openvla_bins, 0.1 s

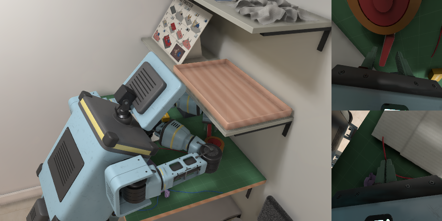R -164 198 1417, -48 64 60, 28 -54 79, 2. L 251 103 1560, -2 62 78, -99 -14 8, 46. Base. Camera 1861, 7 -81 -58

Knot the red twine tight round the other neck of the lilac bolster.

128 128 128 128 128 128 0 127 136 133 128 128 128 108 128 128 128
